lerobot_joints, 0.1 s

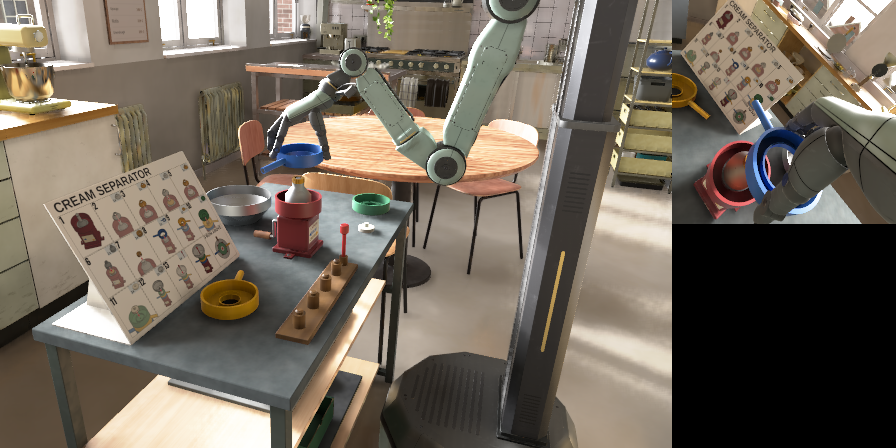R joints -8 9 131 9 -102 -9, 542 115 258, 4 2 -100, 93 36 4, 115, tips 20 -13 147, 27 125 149, 5 123 150, -16 120 146. Torso joints 666. Base. Camera 64 1337 599, 27 -88 -38, -95 -30 3
{"j1.pos": -8.0, "j2.pos": 9.0, "j3.pos": 131.1, "j4.pos": 8.6, "j5.pos": -101.6, "j6.pos": -8.5, "grip.pos": 100, "thumb_x.pos": 19.6, "thumb_y.pos": -13.1, "thumb_z.pos": 147.4, "index_x.pos": 27.2, "index_y.pos": 124.5, "index_z.pos": 149.1, "middle_x.pos": 5.2, "middle_y.pos": 122.9, "middle_z.pos": 150.4, "ring_x.pos": -16.2, "ring_y.pos": 120.0, "ring_z.pos": 145.5, "t1.pos": 666.1, "forward.pos": 0.0, "left.pos": 0.0, "turn_left.pos": 0.0}

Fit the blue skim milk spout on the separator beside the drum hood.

{"j1.pos": -8.8, "j2.pos": 9.4, "j3.pos": 130.4, "j4.pos": 13.8, "j5.pos": -102.2, "j6.pos": -13.9, "grip.pos": 89, "thumb_x.pos": 20.5, "thumb_y.pos": 15.1, "thumb_z.pos": 152.4, "index_x.pos": 25.6, "index_y.pos": 109.6, "index_z.pos": 152.1, "middle_x.pos": 6.0, "middle_y.pos": 116.3, "middle_z.pos": 151.0, "ring_x.pos": -15.2, "ring_y.pos": 118.0, "ring_z.pos": 146.6, "t1.pos": 666.1, "forward.pos": 0.1, "left.pos": 0.0, "turn_left.pos": 0.0}
